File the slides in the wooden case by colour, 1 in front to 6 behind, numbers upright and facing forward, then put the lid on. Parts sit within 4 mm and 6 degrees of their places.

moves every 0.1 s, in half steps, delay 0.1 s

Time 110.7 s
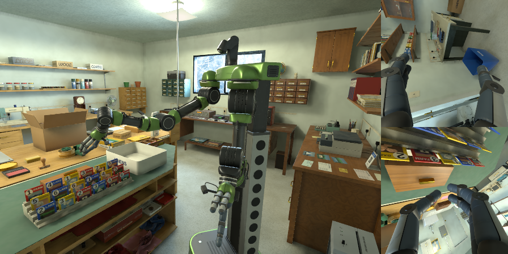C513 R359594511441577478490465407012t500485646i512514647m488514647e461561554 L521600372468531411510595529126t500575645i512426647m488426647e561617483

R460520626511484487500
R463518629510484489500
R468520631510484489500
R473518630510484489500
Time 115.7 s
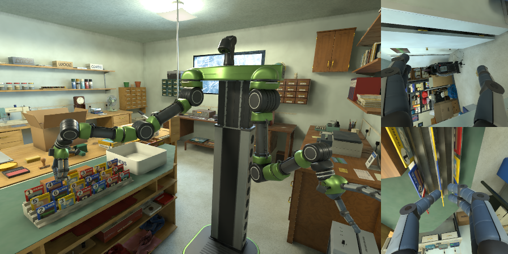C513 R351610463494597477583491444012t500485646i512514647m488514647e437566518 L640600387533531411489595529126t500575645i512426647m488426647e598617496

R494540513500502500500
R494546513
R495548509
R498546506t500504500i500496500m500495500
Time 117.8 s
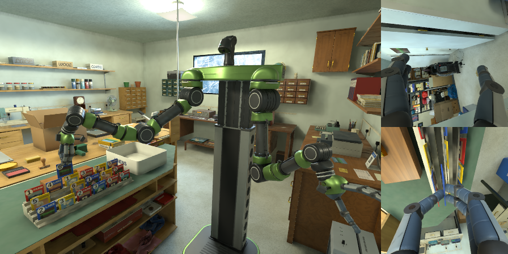C513 R351596482493597475582492443000t500492645i512508646m488507646e437577529 L640600387533531411489595529126t500575645i512426647m488426647e598617496

R519498631497500501500
R519498631497498501500
R519498631497498501500
R519498631497500501500
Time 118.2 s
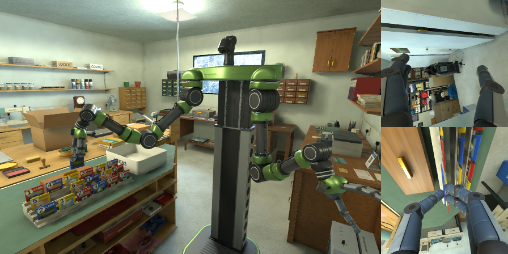C513 R354596505492596474582491444000t500492645i512508646m488507646e440587541 L640600387533531411489595529126t500575645i512426647m488426647e598617496

R519498631497500501500
R519496631497500501500
R519498631497498501500
R520498629497500501500
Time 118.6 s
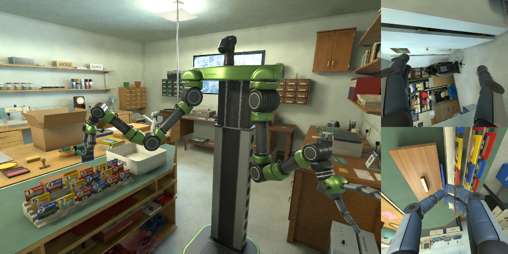C513 R357596528491596472583491444000t500492645i512508646m488507646e443593553 L640600387533531411489595529126t500575645i512426647m488426647e598617496

R520498629497500503500
R522496630497500503500
R523496632497500503500
R523496630497498503500
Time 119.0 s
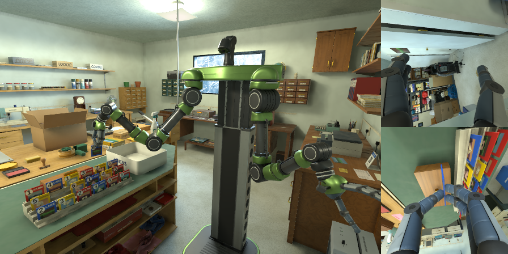C513 R359595550490595470583491445000t500492645i512508646m488507646e446597564 L640600387533531411489595529126t500575645i512426647m488426647e598617496

R523498630
R526498629497498503500
R526496629495500503500
R530498629
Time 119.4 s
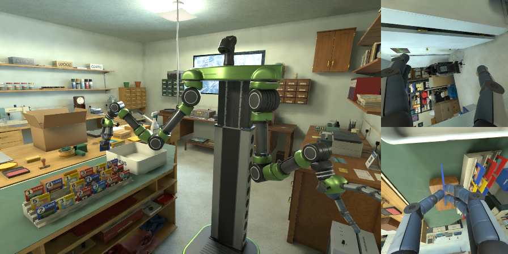C513 R363595573488594468583492446000t500492645i512508646m488507646e449599576 L640600387533531411489595529126t500575645i512426647m488426647e598617496

R533498627
R540498625
R548496622499500502500
R561496612
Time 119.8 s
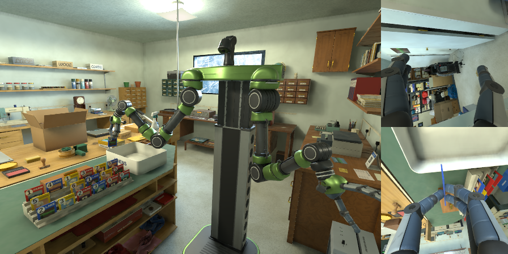C513 R368595595488593466583491445000t500492645i512508646m488507646e452599586 L640600387533531411489595529126t500575645i512426647m488426647e598617496

R570496598
R566498573497500501500
R551500549
R529500527
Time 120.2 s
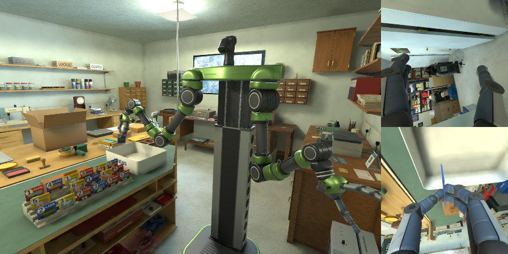C513 R380595612487593465583491446000t500492645i512508646m488507646e457601593 L640600387533531411489595529126t500575645i512426647m488426647e598617496

hold
hold
hold
hold
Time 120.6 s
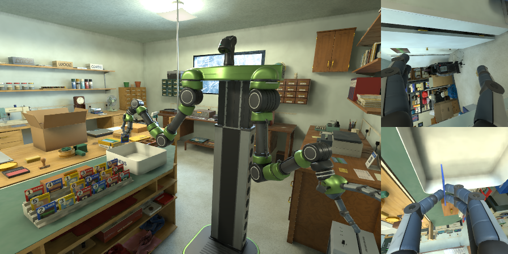C513 R381595613487593465583491446000t500492645i512508646m488507646e458601593 L639600387533531411489595529126t500575645i512426647m488426647e598617496

hold
R504498499
R506498496
hold
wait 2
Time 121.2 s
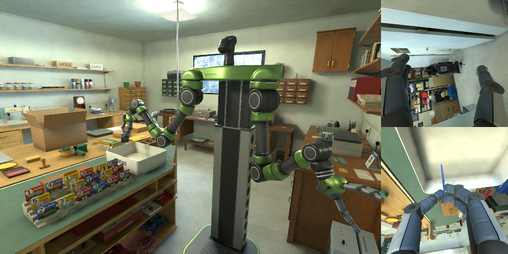C513 R382595613487593465583491446000t500492645i512508646m488507646e458601593 L640600387533531411489595529126t500575645i512426647m488426647e598617496

hold
B498499500
B492495500
R504498501 B482489500
B471483499
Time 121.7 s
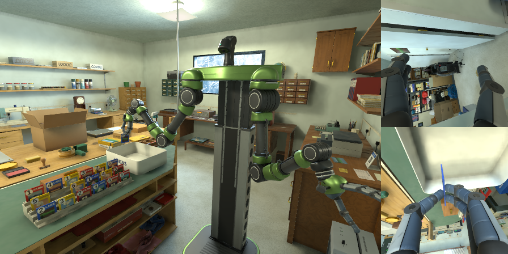C513 R382595614487593465583491446000t500492645i512508646m488507646e458601597 L640600388533531411489595529126t500575645i512426647m488426647e598617500

B461478499
B453474498
B447470498
B443468498
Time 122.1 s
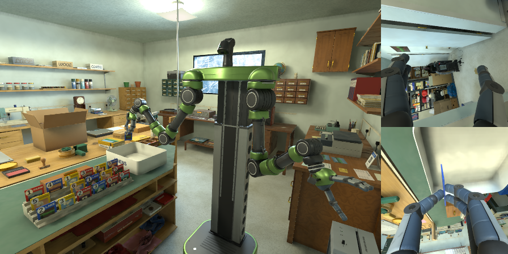C513 R384595635487593465583491445000t500492645i512508646m488507646e461601619 L641600408533531411489595529126t500575645i512426647m488426647e600617521

B441466499
B442467499
B444468498
B447470498
